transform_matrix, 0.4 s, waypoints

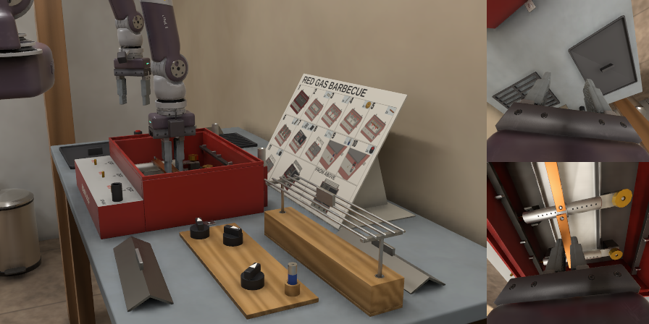R 387 -60 92, -1 1 -100, 100 -1 -1, 15. L 399 381 178, -1 -1 -100, -77 64 0, 64. Base. Camera 67 -1245 439, 37 89 -27, 92 -39 -2
right matrix: 0.007 1.000 -0.007 0.387 1.000 -0.007 0.012 -0.060 0.012 -0.007 -1.000 0.092; gripper: 0.015
left matrix: -0.635 -0.772 -0.008 0.399 -0.772 0.635 -0.006 0.381 0.010 0.002 -1.000 0.178; gripper: 0.064
base: 0.000 0.000 0.000

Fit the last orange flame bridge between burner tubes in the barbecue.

right matrix: -0.002 1.000 -0.004 0.388 1.000 0.002 0.000 -0.060 0.000 -0.004 -1.000 0.083; gripper: 0.000
left matrix: -0.636 -0.772 -0.007 0.399 -0.772 0.636 -0.004 0.381 0.007 0.003 -1.000 0.178
base: -0.001 0.000 0.000
